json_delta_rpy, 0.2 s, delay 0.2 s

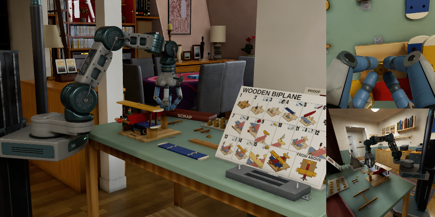R 505 275 144, 1 1 -100, -100 -7 -1, 19, tips 0 -19 156, 19 0 157, 0 19 157, -19 0 157. Base. Camera 850 -1364 470, -21 96 -20, 98 22 0

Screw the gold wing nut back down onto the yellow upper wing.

{"arm": {"position": {"x": -24.9, "y": -3.9, "z": 14.8}, "rotation": {"roll": 0.2, "pitch": 0.0, "yaw": 5.5}, "grip": 0.03}}
